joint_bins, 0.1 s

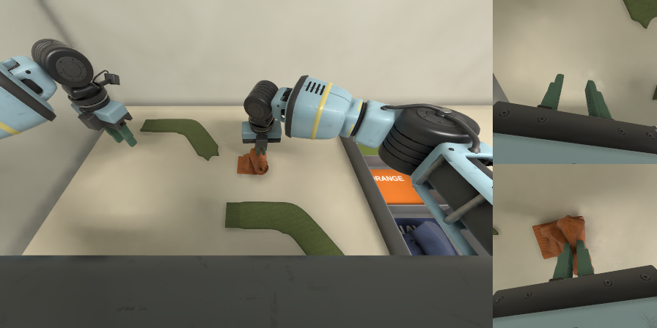R joints 103 13 -92 75 76 -85 64, 560 -49 880, 8 -5 -100, -1 -100 5, 8. L joints 103 56 -77 95 86 -95 19, 523 344 974, 1 -1 -100, -33 -94 1, 36. Torso joints 443. Base. Head 0 54. Camera 166 0 1346, 59 0 -81, 0 -100 0

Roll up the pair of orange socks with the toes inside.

131 121 122 123 128 127 127 10 128 128 128 128 128 128 128 84 128 128 128 128 128 128
